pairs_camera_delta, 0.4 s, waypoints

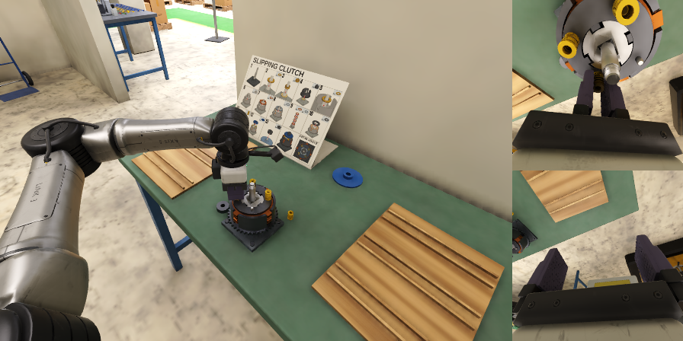R 320 63 198, 0 76 65, 52 56 -65, 94. L -50 52 612, 0 76 65, 8 65 -76, 14. Base. Camera 569, 0 -76 -65

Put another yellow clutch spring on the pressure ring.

L: position x=+0 y=+0 z=+0 rotation rx=+0.0 ry=-0.3 rz=-0.3 grip=+15 | base forward=+0 left=+0 turn_left=+0.0
